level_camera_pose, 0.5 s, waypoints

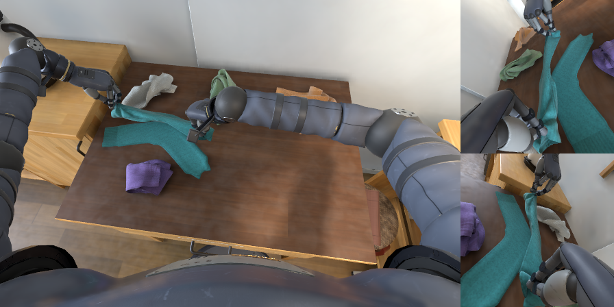R -86 561 371, -1 100 0, -74 -1 67, 0, tips 12 43 124, 21 43 123, 4 53 125, -13 47 122, -28 49 109. L -377 561 475, 1 100 0, -98 1 -20, 0, tips 11 -48 122, 21 -43 123, 0 -53 128, -13 -47 122, -28 -49 109. Base. Head 0 62. Camera 1456, 0 88 47, 100 0 0
R479640343499600500426499567000t500500500i500500500m500500500r500500500l500500500 L406640369501600500402501480000t500500500i500500500m500500500r500500500l500500500 B500500500 E500500

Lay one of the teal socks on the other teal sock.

R475648335498600501426498567000t507532483i497486492m501489495 L402648360501600500402501480000t508473484i498515492m505515492r500499500
